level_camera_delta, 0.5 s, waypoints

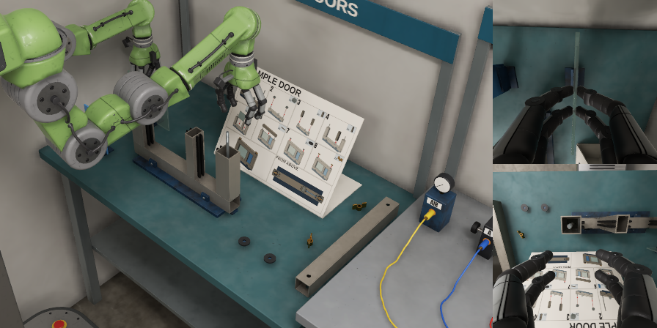R -6 1058 1477, -1 100 -1, -75 0 66, 64, tips 18 -41 147, 18 40 146, -18 40 146, -18 -41 147. L -302 1222 1843, 0 100 0, 67 0 74, 1, tips 18 8 147, 18 -9 147, -18 -9 147, -18 7 147. Base. Camera 2121, 1 64 77, 100 -1 0

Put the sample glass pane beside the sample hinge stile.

R500500500t500500500i500500500m500500500r500500500 L500481501500500500499t500467478i500545464m500545464r500458465 B500500500
